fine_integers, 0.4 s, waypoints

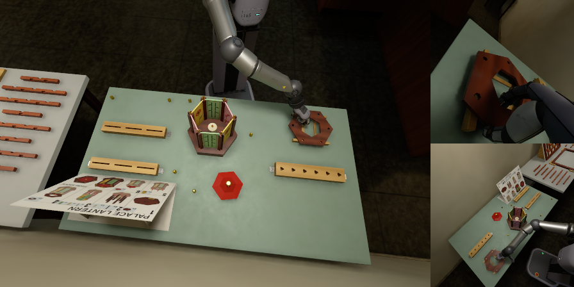R 520 190 29, -1 0 -100, 71 71 0, 38, tips 12 15 104, 19 64 105, 6 66 105, -8 34 52. Base. Camera 902 -283 865, -35 6 -93, 15 99 1
51996,19002,2909,-11967,-28974,28,3792,1217,1452,10445,1912,6430,10516,573,6577,10475,-810,3382,5178,0,0,0

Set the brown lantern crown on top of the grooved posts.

52022,18907,5263,-11980,-28974,33,2292,1542,4902,9237,1837,4576,10038,454,4817,9893,-809,3384,4846,-3,4,0
